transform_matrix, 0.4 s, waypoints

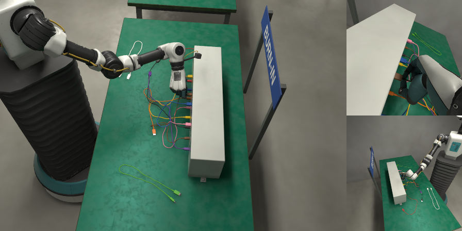R 486 -468 111, 19 -21 -96, -74 -67 0, 0, tips 17 34 107, 19 53 110, 7 45 63, -10 42 56, -22 42 51. Base. Camera -220 -1162 1344, 39 42 -82, 77 -64 3
matrix: 0.645 -0.741 0.186 0.486 -0.711 -0.671 -0.210 -0.468 0.281 0.003 -0.960 0.111; gripper: 0.000; thumb: 0.017 0.034 0.107; index: 0.019 0.053 0.110; middle: 0.007 0.045 0.063; ring: -0.010 0.042 0.056; little: -0.022 0.042 0.051
base: 0.000 0.000 0.000

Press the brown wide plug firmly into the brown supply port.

matrix: 0.647 -0.741 0.177 0.486 -0.710 -0.671 -0.213 -0.470 0.277 0.012 -0.961 0.110; thumb: 0.021 0.056 0.093; index: 0.024 0.031 0.091
base: -0.001 -0.001 0.000
